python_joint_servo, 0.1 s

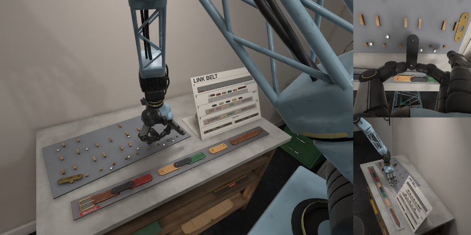R joints -18 43 -28 117 32 26 65, 632 -71 85, 1 -10 -100, -11 -99 9, 17, tips 0 -23 158, 30 95 176, 0 18 159, -30 103 174. Torso joints 551. Camera 161 298 633, 57 -57 -59, -67 -74 6
arm.servo_j([-0.316, 0.758, -0.484, 2.047, 0.556, 0.446, 1.126])
arm.gripper.move(0.017)
arm.move_thumb(0.000, -0.023, 0.158)
arm.move_index(0.030, 0.095, 0.176)
arm.move_middle(0.000, 0.018, 0.159)
arm.move_ring(-0.030, 0.103, 0.174)
torso.move(0.551)

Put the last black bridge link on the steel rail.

arm.servo_j([-0.281, 0.747, -0.526, 2.113, 0.641, 0.443, 1.235])
arm.gripper.move(0.003)
arm.move_thumb(0.000, -0.018, 0.155)
arm.move_middle(0.000, 0.012, 0.157)
arm.move_ring(-0.030, 0.108, 0.170)
